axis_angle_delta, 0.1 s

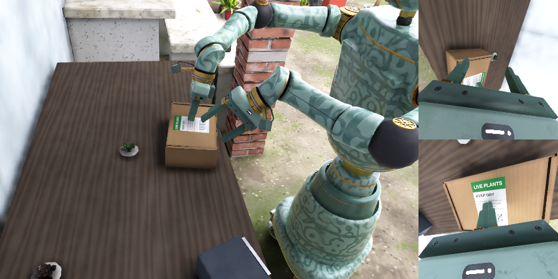R 654 -68 106, 25 22 -94, -15 -95 -26, 0. L 618 90 181, 71 -14 -69, 68 -15 72, 80. Base. Camera 825 759 721, -21 -74 -64, -97 21 8

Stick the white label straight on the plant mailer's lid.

right position: -0.3 0.1 -1.5; rotation: 0.19 0.95 0.26 0.1
left position: 0.1 0.6 0.0; rotation: 0.71 0.44 0.55 0.2
base: 0.0 0.0 0.0
